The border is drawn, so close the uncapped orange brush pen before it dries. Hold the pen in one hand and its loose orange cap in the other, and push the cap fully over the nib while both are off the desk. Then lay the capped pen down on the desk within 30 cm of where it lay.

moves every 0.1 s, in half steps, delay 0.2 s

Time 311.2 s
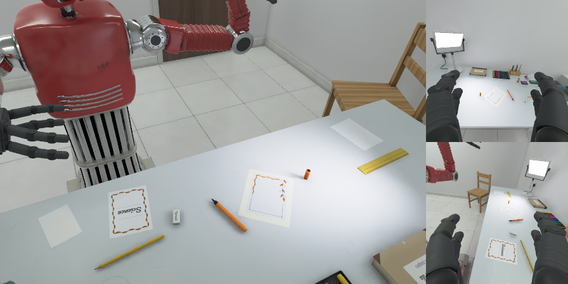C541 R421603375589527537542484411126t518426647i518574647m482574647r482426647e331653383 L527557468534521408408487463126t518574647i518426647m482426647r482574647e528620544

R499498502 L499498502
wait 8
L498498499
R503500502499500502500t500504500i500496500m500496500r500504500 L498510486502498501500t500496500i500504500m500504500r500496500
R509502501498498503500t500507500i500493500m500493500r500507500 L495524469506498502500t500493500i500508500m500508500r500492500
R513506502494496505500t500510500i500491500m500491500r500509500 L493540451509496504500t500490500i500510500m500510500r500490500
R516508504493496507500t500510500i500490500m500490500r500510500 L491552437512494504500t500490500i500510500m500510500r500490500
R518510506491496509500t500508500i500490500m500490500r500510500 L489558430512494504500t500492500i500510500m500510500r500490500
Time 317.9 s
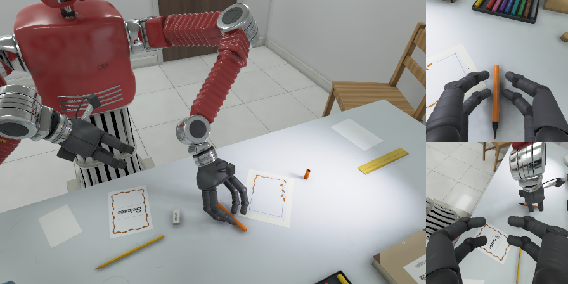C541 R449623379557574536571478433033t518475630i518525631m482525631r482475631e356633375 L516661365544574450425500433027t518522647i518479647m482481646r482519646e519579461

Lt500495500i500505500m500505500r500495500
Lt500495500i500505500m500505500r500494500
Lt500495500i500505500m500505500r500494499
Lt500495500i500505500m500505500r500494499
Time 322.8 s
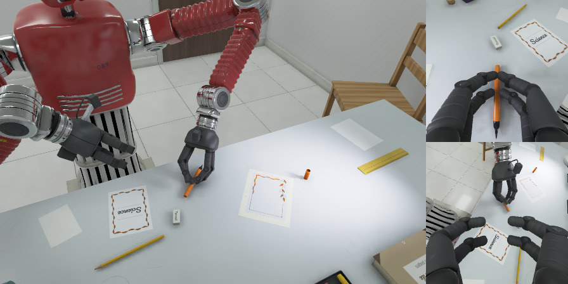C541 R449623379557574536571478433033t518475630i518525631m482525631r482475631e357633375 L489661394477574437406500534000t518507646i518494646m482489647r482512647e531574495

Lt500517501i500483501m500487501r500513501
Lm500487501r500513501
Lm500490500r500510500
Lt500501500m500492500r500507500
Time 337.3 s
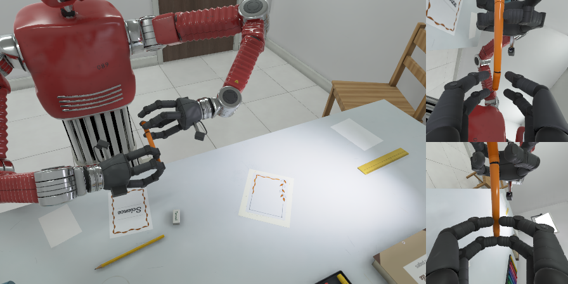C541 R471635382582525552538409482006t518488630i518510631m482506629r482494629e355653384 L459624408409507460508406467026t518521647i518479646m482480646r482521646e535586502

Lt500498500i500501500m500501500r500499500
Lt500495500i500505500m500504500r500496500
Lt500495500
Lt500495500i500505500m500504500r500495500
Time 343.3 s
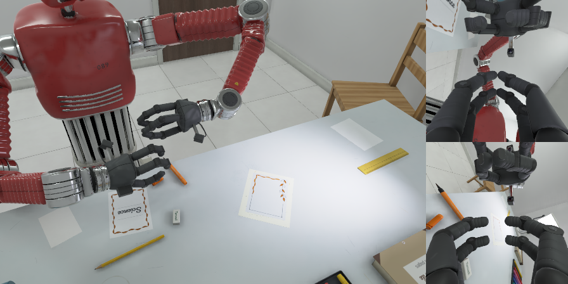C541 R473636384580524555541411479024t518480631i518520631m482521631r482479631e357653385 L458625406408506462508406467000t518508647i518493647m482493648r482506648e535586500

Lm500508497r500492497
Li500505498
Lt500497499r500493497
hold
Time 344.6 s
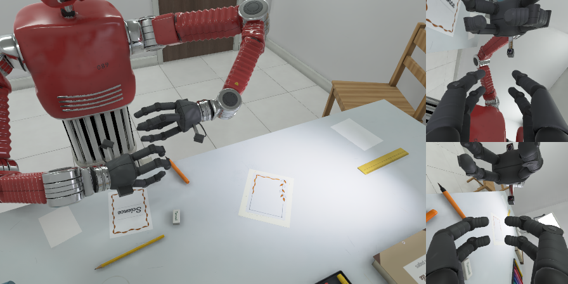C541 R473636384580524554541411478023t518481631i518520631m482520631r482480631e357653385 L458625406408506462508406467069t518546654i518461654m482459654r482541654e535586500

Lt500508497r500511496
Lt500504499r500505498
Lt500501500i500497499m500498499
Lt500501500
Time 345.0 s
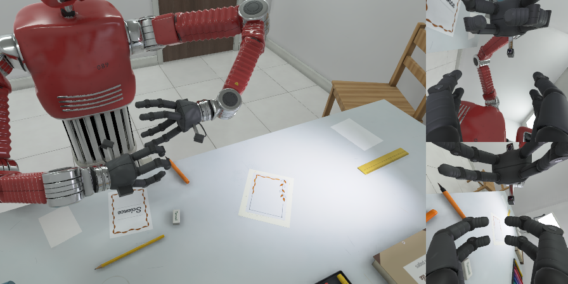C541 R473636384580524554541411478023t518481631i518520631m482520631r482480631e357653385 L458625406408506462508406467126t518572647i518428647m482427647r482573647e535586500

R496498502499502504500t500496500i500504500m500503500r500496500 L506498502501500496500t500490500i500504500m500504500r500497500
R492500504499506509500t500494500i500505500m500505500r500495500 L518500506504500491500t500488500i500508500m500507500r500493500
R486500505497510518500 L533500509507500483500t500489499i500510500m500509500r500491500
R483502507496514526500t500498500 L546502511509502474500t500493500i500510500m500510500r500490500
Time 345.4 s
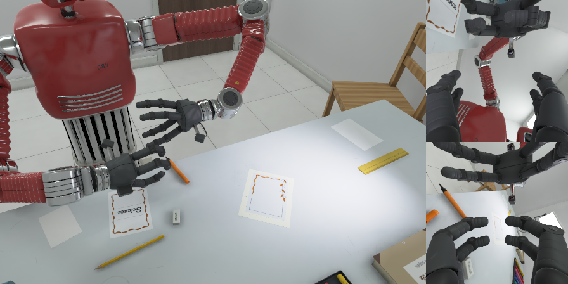C541 R473637384581526553543412478027t518478631i518521631m482521631r482479631e357653385 L459625406408508462506406466122t518567647i518429647m482429647r482571647e535585500

R480504508495518531500 L555504513511502468500t500495500i500510500m500510500r500490500
R479506509495518531500 L558504512511502468500t500496500i500511500m500510500r500490500
R480504510495518531500 L558504512511502468500t500496500i500511500m500511500r500489500
R481506509495518534500 L556506511513502468500t500495500i500511500m500511500r500489500
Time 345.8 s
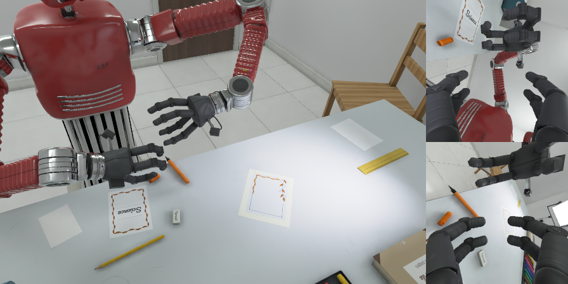C541 R469638385579543543556421475034t518475631i518525631m482525631r482475631e352649382 L470627408411528464488409460099t518557647i518442647m482442647r482559647e533578504

R480506508495518534500 L552506510513502468500t500494499i500511496m500511497r500489498
R479506509494518533500 L549508508512502467500t500493500i500511492m500511493r500489494
R481506509495518531500 L539512504511502468500t500492500i500511488m500511489r500489490
R486506509497518532500 L532514501511502468500t500492496i500510488m500510487r500490487
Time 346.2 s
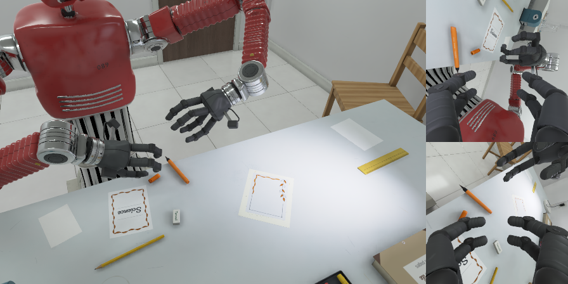C541 R464641386572562531570436468034t518475631i518525631m482525631r482475631e350642377 L482629410420551468467418453077t518550646i518457644m482456645r482545646e530568505

R491506513497518532500 L524518498513502468500t500491493i500510492m500510491r500491490
R496504516495518531500 L522518496513502468500t500491489i500505496m500509495r500491494e465448463
R497506518494518533500 L522518494512502467500t500491488m500503499r500497498e465454463
R500506517495518531500 L521518495511502468500t500491491i500504499m500503499r500498499e473468469
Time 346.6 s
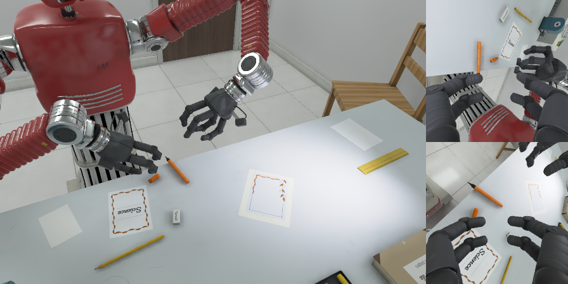C541 R462643388559578520578452460034t518475631i518525631m482525631r482475631e353634375 L489634410434571475448433447052t518539641i518471631m482470632r482531632e525559501

R500506517495518534500 L521520495511502468500t500492496i500503500m500503500r500497500e479478470
R498506516495518534500 L521518495511502468500t500496501i500501500m500502499r500498499e479480470
R500508517494518533500 L521520495512502467500t500502504i500506498m500507498r500493498e479482468
R500508517495518531500 L521520495512502467500t500506501i500501500m500501500r500499500e477484466
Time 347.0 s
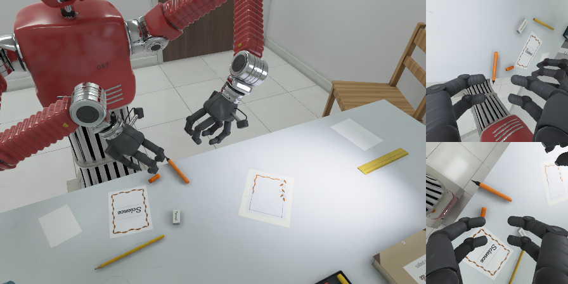C541 R461646391540591511581470450034t518475631i518525631m482525631r482475631e362626374 L495639409452586482434451443038t518528631i518474630m482474631r482527631e519552494

R500506517495518531500e549460511 L521520495511500468500t500501498e477486464
R500506517495518531500e546448511 L521518495511500468500t500497497e477486464
R501518516495516531500e542446513 L521520495513502468500e482494463
R501540516496516529500e538462515 L520522497512502469500m500499500e496510465
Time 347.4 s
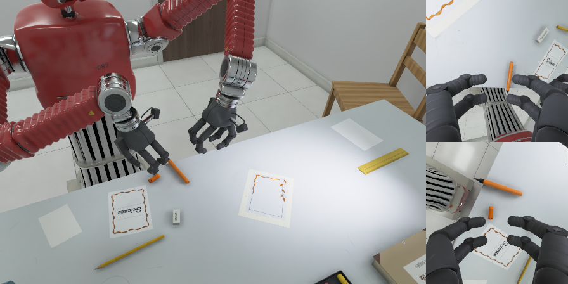C541 R460648394518598503579487440034t518475631i518525631m482525631r482475631e372619376 L500644408474596490424474440039t518531632i518476630m482476630r482525631e514548487

R500552510496512522500e529490514 L518520496510502473500t500497500e504516474
R500554507499506512500e513514509 L514512498508502476500e507516480
R498540503 L508506499503500485500e504512488
R499518502 L503500500502500494500
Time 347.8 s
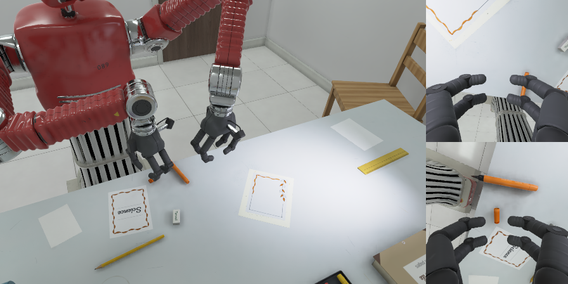C541 R460657397500600500574500433034t518475631i518525631m482525631r482475631e381611379 L505649407495600498420495440035t518526631i518475630m482475631r482525631e512549480

hold
hold
hold
R500508500t500505500i500496500m500496500r500504500
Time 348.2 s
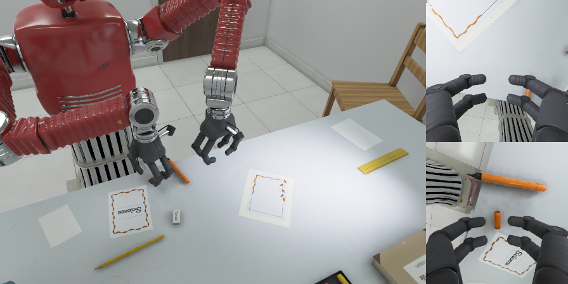C541 R460662397500600500574500432034t518475631i518525631m482525631r482475631e381614379 L506650407500600500420500440034t518525631i518475630m482475631r482525631e513551478

R500520500500502497500t500503499i500497499m500497499r500503499
R498526499t500506497i500492496m500491496r500508496 L499498502
R498524499t500502500i500498500m500498500r500502500
R500518500t500501500i500496499m500496499r500504499
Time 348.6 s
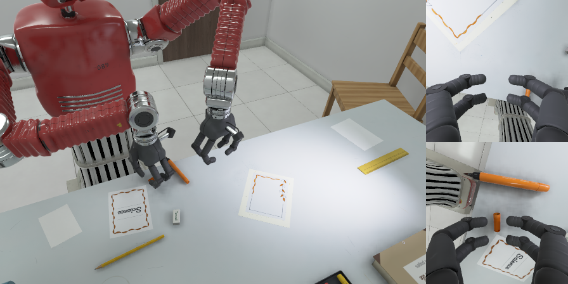C541 R460665396501600500573499432027t518478630i518522630m482522630r482478630e380615379 L506650407500600500420500440034t518525631i518475630m482475631r482525631e512551478

R499512502t500505498i500490496m500491496r500510496
R499506502t500498501i500501501m500501501r500499501
Rt500498502
hold
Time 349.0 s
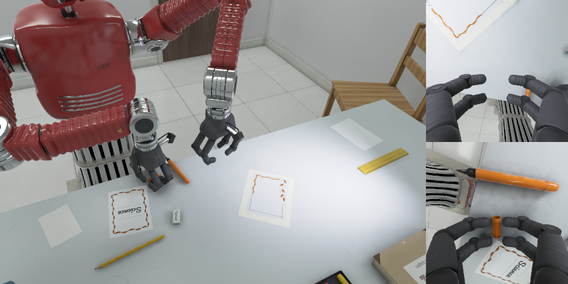C541 R460669396501600500573499432015t518483628i518514627m482514627r482486627e380618379 L506650407500600500420500440034t518525631i518475630m482475631r482525631e513551478

hold
Rm500502501r500497501
Rt500503501i500498501m500499501r500501501
Rt500506501i500496501m500496501r500504501
Rt500505500i500495500
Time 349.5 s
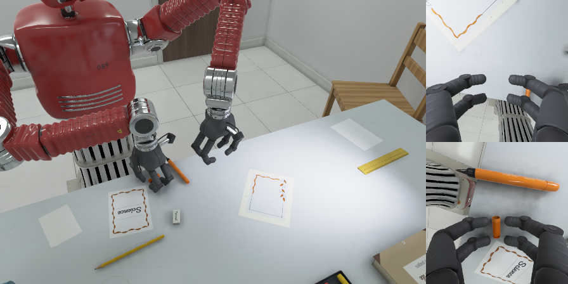C541 R460669396501600500573499432023t518481630i518519630m482519630r482481630e380618379 L506650407500600500420500440034t518525631i518475630m482475631r482525631e513551478

Rt500504500i500495500m500495500r500505500
Ri500495500m500495500r500505500
Rt500502500i500495500m500495500r500505500
Rt500498500i500500499m500495500r500505500
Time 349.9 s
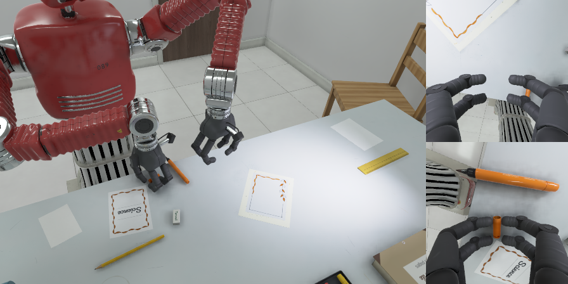C541 R460669396501600500573499432011t518487631i518514631m482514630r482486630e380618379 L506650407500600500420500440034t518525631i518475630m482475631r482525631e512551478

Ri500501500m500495500r500505500
Rm500495500r500505500
Rm500495500r500505500
Rt500502500i500498500m500499500r500501500
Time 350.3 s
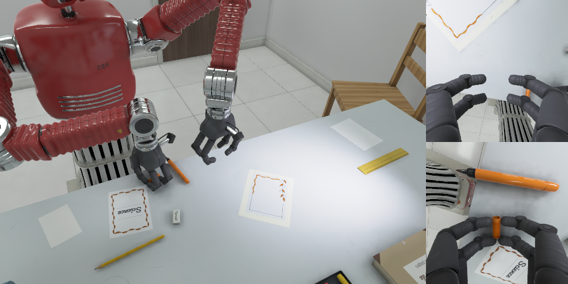C541 R460669396501600500573499432012t518485630i518513630m482508630r482492630e380618379 L506650407500600500420500440034t518525631i518475630m482475631r482525631e512551478

Rt500505498i500494497m500496497r500504497
Rt500508497i500490495m500492495r500508495
Rt500507496i500489494m500491494r500509494
R499496502t500507497m500491495r500509495
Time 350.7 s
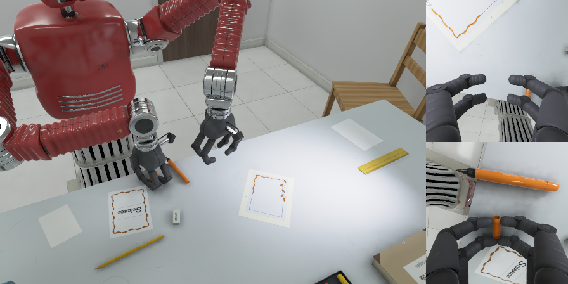C541 R460669396501600500573499432009t518487630i518512630m482506630r482494630e380618379 L506650407500600500420500440034t518525631i518475630m482475631r482525631e512551478

R499488502i500490495
R499480502
R500474500
R502470501
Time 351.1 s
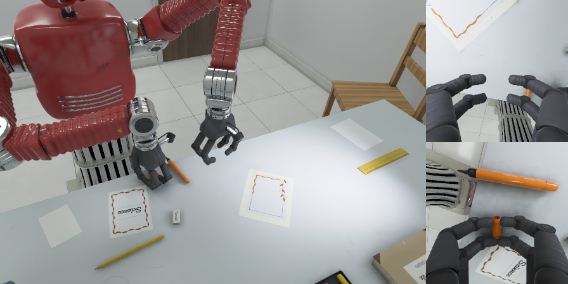C541 R460668396501600500573499432007t518488630i518512630m482506629r482494629e380618379 L506650407500600500420500440034t518525631i518475630m482475631r482525631e513551478

R500462503
R499460502
R499476502
hold
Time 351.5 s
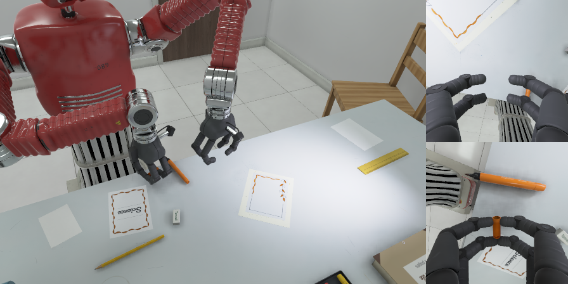C541 R460661396501600500573499432007t518488630i518512630m482506630r482494629e380615379 L506650407500600500420500440034t518525631i518475630m482475631r482525631e512551478

hold
hold
R494492498503508502500
R489488492508514503500 L497498500
R481484486512522504500e484494491 L491498496e504506495
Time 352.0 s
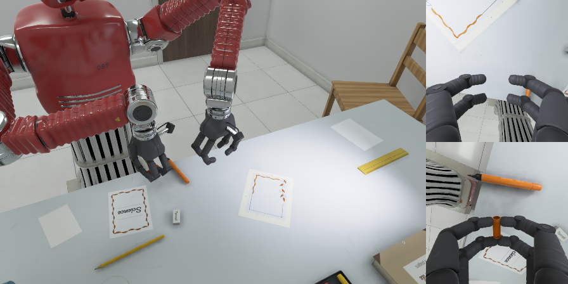C541 R460659396501600500573499432007t518488630i518512630m482506630r482494629e381613379 L506650407500600500420500440034t518525631i518475630m482475631r482525631e513551478

R476480482515528506500e478494489 L479500492e506510492
R475478480518530506500e477486488 L468502487e506516485
R474478481520530507500e473480486 L457506481e506522477
R472478480518530506500e473486486 L453506476e506526475
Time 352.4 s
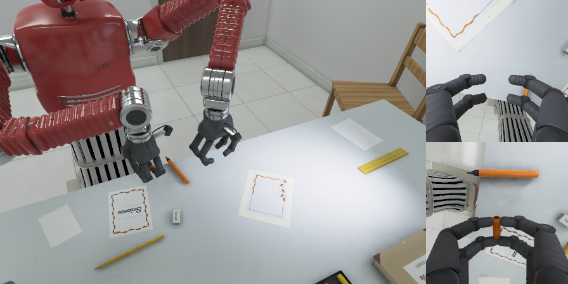C541 R457657394498600508562508422007t518488630i518512630m482506630r482494629e378612378 L504650406500600500420500440034t518525631i518475630m482475631r482525631e513552477

R474478481518530506500 L454508479e509530474
R474478479518530506500 L455512480e510534473
R474478481519528508500 L458520482e511538474
R474480481519530508500 L463530483e511544471
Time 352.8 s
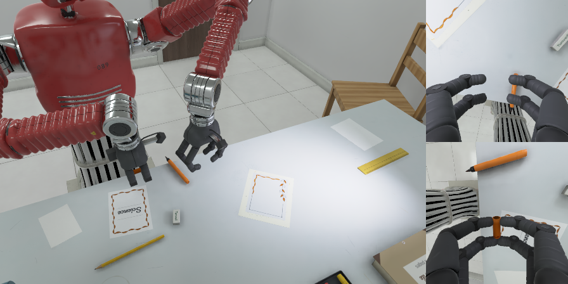C541 R451653390498597523542522412007t518488630i518512630m482506630r482494629e372610375 L495652401500600500420500441034t518525631i518475630m482475631r482525631e514557472

R474480481518530506500 L469534485e510544473
R477482484514524505500 L477530491e510538480
R483486490509516504500 L484522496e508530486
R494492498506508502500 L493510500
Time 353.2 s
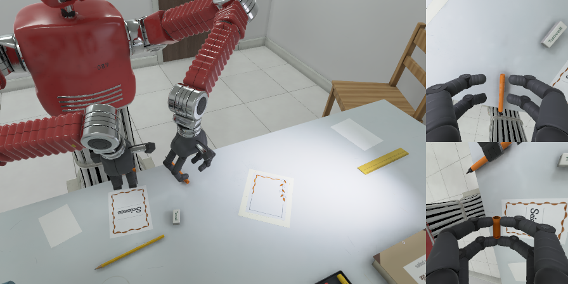C541 R446648386500593536521535409007t518488630i518512630m482506630r482494629e366611373 L487658397500600500420500440034t518525631i518475630m482475631r482525631e516565466

R497496500
hold
hold
L498508503t500498500i500501500m500502500r500498500
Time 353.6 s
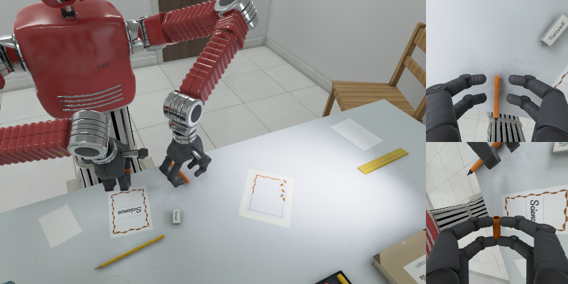C541 R444647384501591541513541410007t518488630i518512630m482506630r482494629e364611372 L485662396500600500420500440034t518525631i518475630m482475631r482525631e517569464

L496520502t500495500i500505500m500505500r500495500
L496526502
L498522503t500499499i500503499m500503499r500497499e506520495
L498518503t500496497i500508496m500508496r500492496
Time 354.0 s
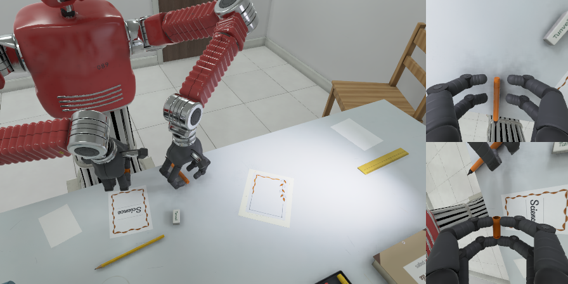C541 R444647384501591541513541410007t518488630i518512630m482506630r482494629e364611372 L484665397500600500420500440028t518522631i518478630m482478631r482522631e517570463

L500514503t500499500i500501500m500501500r500499500
Lt500499499i500503499m500504499r500496499
Lt500501501i500497502m500497502r500503502
L499498502
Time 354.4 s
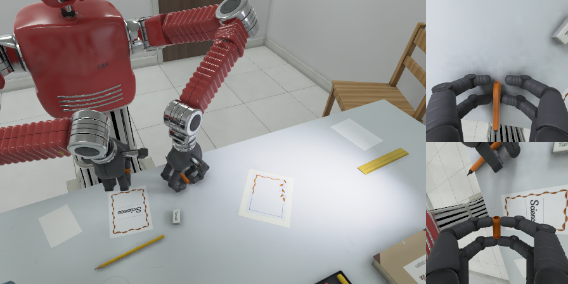C541 R444647384501591541513540410007t518488630i518512630m482506630r482494629e364611372 L484669397500600500420500440020t518519629i518483629m482483629r482517629e518573462

hold
Rt500507496i500490496 Lt500501501i500498501m500498501r500503501
Lm500498501
L499500502t500498501i500501501m500500501r500500501
Lt500495501i500504501m500504501r500496501
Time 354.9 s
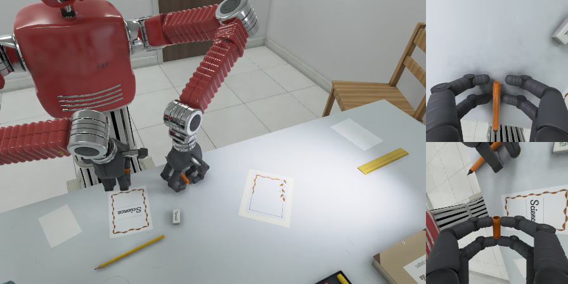C541 R444647384501591541513540410007t518488630i518512630m482506630r482494629e364611372 L484669397500600500420500440023t518520630i518481630m482481630r482519630e518573462

hold
Lt500496500i500505500m500505500r500495500
Lt500497500i500505500m500505500r500495500
Lt500497500i500505500m500505500r500495500
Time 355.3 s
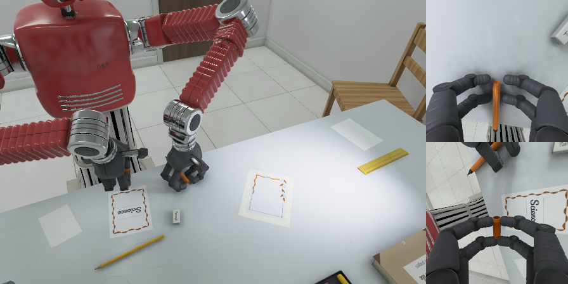C541 R444647384501591541513540410007t518488630i518512631m482506630r482494629e364611372 L484669397500600500420500440016t518516631i518483631m482483630r482517631e518573462

Lt500497500i500505500m500505500r500495500
Lt500497500i500505500m500499500r500501500
Lt500496500i500505500m500499500r500501500
Lt500496500i500505500
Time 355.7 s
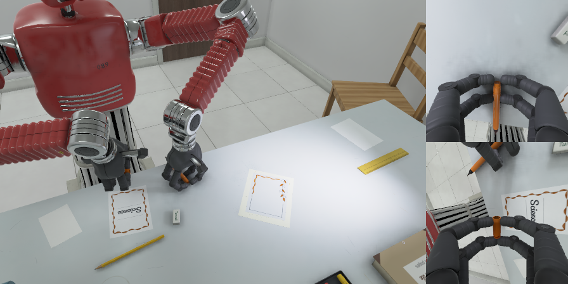C541 R444647384501591541513540410007t518488630i518512631m482506630r482494629e364611372 L484669397500600500420500440007t518512631i518489630m482488631r482513631e518573462

Lt500496500i500502500
Lt500496500i500499500
Lt500499500i500501500
Lt500499498i500504498m500504498r500496498
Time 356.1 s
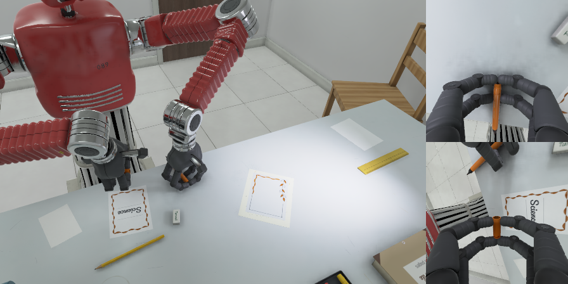C541 R444647384501591541513540410007t518488630i518512631m482506630r482494629e364611372 L484669397500600500420500440000t518508630i518493630m482487630r482513630e518573462

Lt500497497i500509495m500508496r500492496
Lt500495496i500511494m500510495r500490495
hold
L499492502e505506504
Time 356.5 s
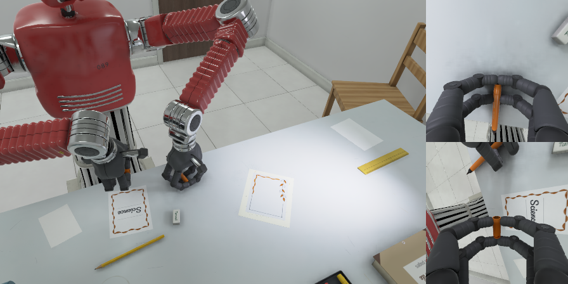C541 R444647384501591541513540410007t518488630i518512631m482506630r482494629e364611372 L484669397500600500420500440000t518507629i518495629m482488629r482512629e518573462

L499484502e510508510
L500476500e509508509
L502468501e507502510
L500462503
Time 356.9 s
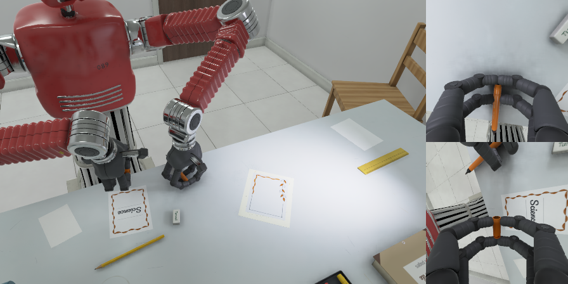C541 R444647384501591541513540410007t518488630i518512631m482506630r482494629e364611372 L484667397500600500420500440000t518507629i518495629m482489629r482512629e519574463

L499458502
L499474502
hold
hold
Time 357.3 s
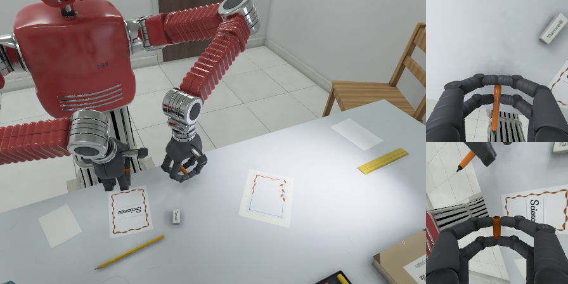C541 R443647384501591541513540410007t518488630i518512631m482506630r482494629e364611372 L484660397500600500420500440000t518507629i518495629m482489629r482512629e520572465

hold
R503488507503506502500 L502490497498500506500
R507480510508514503500 L509484491496496512500
R510470517512522504500 L514478488492492519500
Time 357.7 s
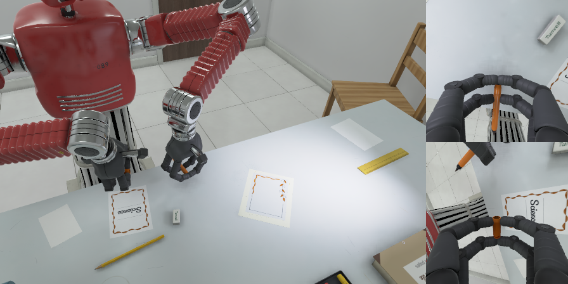C541 R444647385501591541513541410007t518488630i518512631m482506630r482494629e364611372 L484660397500600500420500441000t518507629i518495629m482489629r482512629e519572466

R512462521516528504500 L516474484490492525500
R514458525520532507500 L518470481490490527500
R515458523520530507500 L518470481491490526500
R515458523518530506500 L518470481489490526500
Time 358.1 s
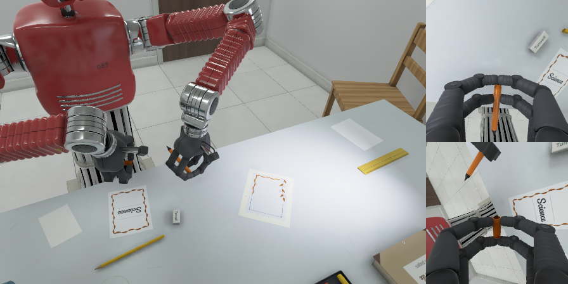C541 R446640388506587550496550413007t518488630i518512631m482506630r482494629e364610372 L487655393485599494424484437000t518507629i518495629m482489629r482512629e523575471

R514458525518532506500 L518470481489490526500
R514460525520532507500 L520472482490490525500
R511460523520530507500 L518472481491490526500
R512460524518530506500 L518470481490490527500e508510516
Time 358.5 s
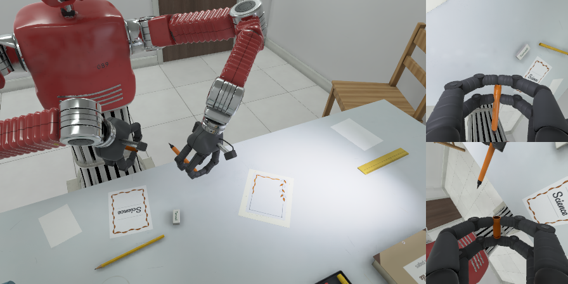C541 R450632394515579559474561425007t518488630i518512631m482506630r482494629e364610372 L491649389466593485434465433000t518507629i518495629m482489629r482512629e527579476

R514458525518530506500 L519472484489490526500e507506515
R512458524518530506500e486496495 L516470482490490525500e505506511
R512460524520532507500e484494496 L518472481490490527500e506512509
R512458524518530506500 L518470481489490526500e505510506
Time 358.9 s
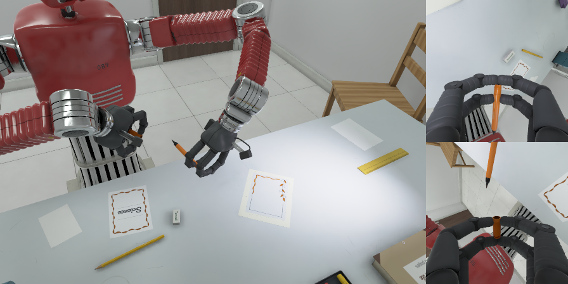C541 R453623399525572565456568442007t518488630i518512631m482506630r482494629e363610372 L494643384451583475447449432000t518507629i518495629m482489629r482512629e529582479

R515464528518530506500 L518472481489488526500e505512504
R527484534516526504500 L515474479490488527500e503510500
R539510538512520504500 L508482479491490526500e501510498
R547526531506510502500 L497492480493494517500e497502490
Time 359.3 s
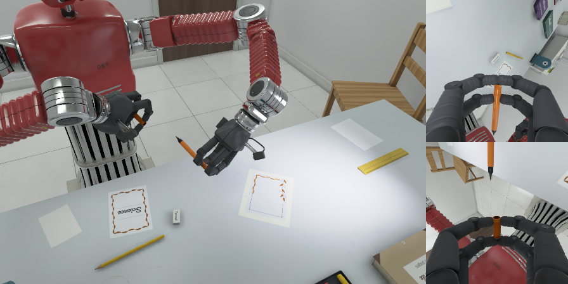C541 R457616404537564567441572463007t518488630i518512631m482506630r482494629e360608371 L498637379438570465465435433000t518507629i518495629m482489629r482512629e530584481

R547536514 L484506484496498509500e493496485
R541530495 L485506489
R530518482
R521510481
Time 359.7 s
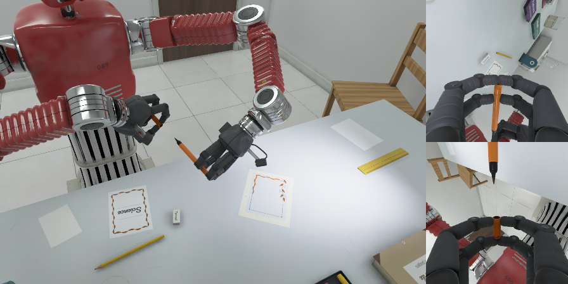C541 R467622408541562567438573471007t518488630i518512631m482506630r482494629e365612372 L496637375432561460475429434000t518507629i518495629m482489629r482512629e530584479

R512504487
R506500492 L499498502
hold
hold
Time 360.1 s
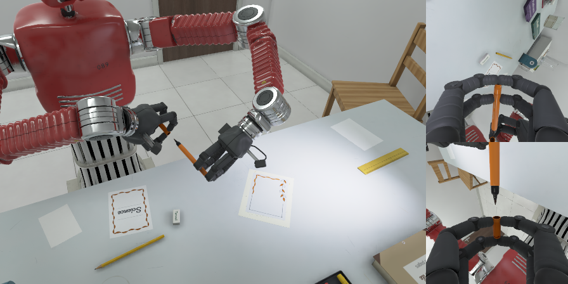C541 R471624405541562567438573470007t518488630i518512631m482506630r482494629e369612374 L496637375432561460475429434000t518507629i518495629m482489629r482512629e530584479

hold
L493496507t500493495i500513492m500513493r500487493
L488494513t500492494i500514491m500514492r500486492
L486490517
L483490517t500493496i500511493m500511494r500488494
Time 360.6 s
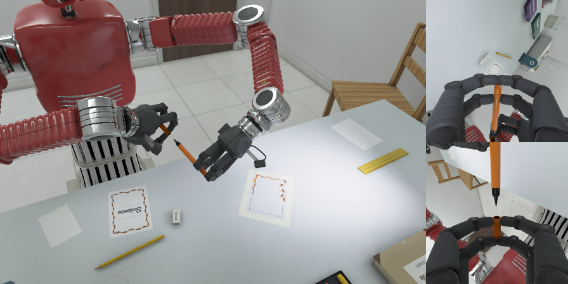C541 R471624404541562567438573470007t518488630i518512631m482506630r482494629e370612374 L496637375432561460475429434000t518507629i518496629m482489629r482512629e530584479

L483490517t500495497i500509494m500509495r500490495
L483490517
L487490515
Rt500506497i500489494 L488492513
